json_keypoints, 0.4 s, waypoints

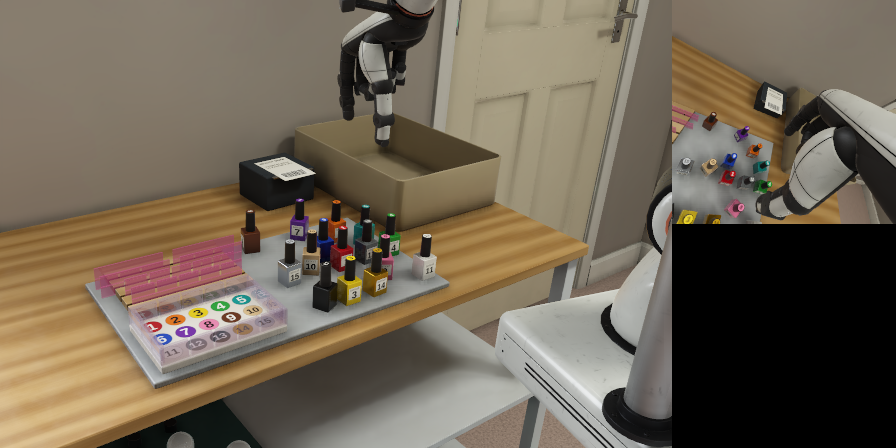R 489 263 270, 1 -1 -100, 100 1 1, 73, tips 22 1 177, 21 129 178, 9 62 106, -14 57 94, -30 55 85. Camera -487 717 593, 83 -35 -43, -37 -93 4
{"arm": {"points": [487.3, 263.4, 389.9, 442.1, 262.3, 269.4, 535.0, 263.3, 270.4], "thumb": [21.6, 0.9, 176.6], "index": [21.3, 128.7, 178.2], "middle": [8.5, 61.7, 105.6], "ring": [-14.2, 57.4, 94.2], "little": [-30.4, 55.3, 84.8]}}

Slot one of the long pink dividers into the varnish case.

{"arm": {"points": [480.0, 356.8, 379.2, 451.4, 355.2, 258.0, 517.3, 358.4, 260.5], "thumb": [21.6, 19.8, 176.5], "index": [21.4, 108.4, 178.1], "middle": [8.5, 61.2, 106.2], "ring": [-14.2, 57.5, 94.2], "little": [-29.8, 55.0, 85.1]}}
